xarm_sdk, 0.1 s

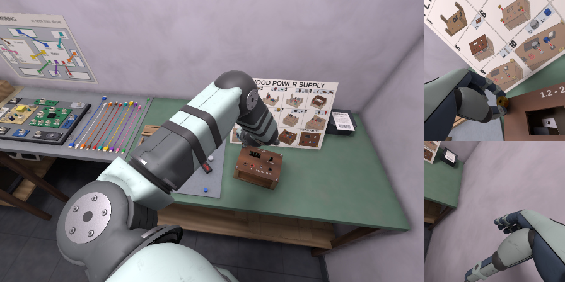R 332 -454 549, 0 0 -100, 100 0 0, 81, tips 13 -10 103, 18 89 104, 3 90 105, -11 90 102. L 573 305 93, 1 3 -100, -60 -80 -3, 3, tips 7 -28 105, 20 -49 106, 6 -38 59, -9 -35 52. Base. Head 43 52. Camera 109 51 764, 45 42 -79, 69 -73 0
right.set_servo_cartesian([331.8, -454.0, 549.2, -179.9, -0.1, 90.0])
right.set_gripper_position(850)
right.move_thumb(12.5, -10.3, 103.3)
right.move_index(17.8, 89.0, 104.3)
right.move_middle(3.3, 89.6, 105.3)
right.move_ring(-10.5, 89.9, 102.2)
left.set_servo_cartesian([573.2, 304.5, 92.8, -178.1, 0.8, -36.8])
left.set_gripper_position(30)
left.move_thumb(7.4, -27.7, 104.7)
left.move_index(20.4, -48.8, 106.3)
left.move_middle(5.5, -37.6, 58.7)
left.move_ring(-8.6, -34.8, 52.0)
base.move(0.0, 0.0, 0.0)
head.move(43.3, 51.9)

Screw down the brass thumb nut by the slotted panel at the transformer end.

right.set_servo_cartesian([332.0, -453.7, 549.2, -179.9, -0.1, 90.0])
left.set_servo_cartesian([573.2, 304.6, 92.4, -178.1, 0.8, -36.8])
left.set_gripper_position(0)
left.move_thumb(3.4, -30.7, 103.7)
left.move_index(22.4, -45.7, 105.3)
left.move_middle(5.5, -37.6, 58.3)
left.move_ring(-8.6, -34.9, 51.3)
